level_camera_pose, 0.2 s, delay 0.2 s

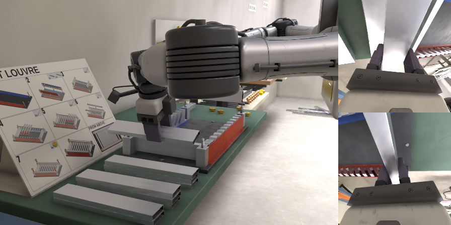R 160 240 1354, -5 99 -13, 37 14 92, 18. L -21 248 880, 13 95 28, 39 -31 87, 49. Base. Camera 365, 0 23 97, 100 -2 0
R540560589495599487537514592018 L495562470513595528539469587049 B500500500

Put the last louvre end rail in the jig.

R540567586494599486538515591010 L505559495519588543536453581040
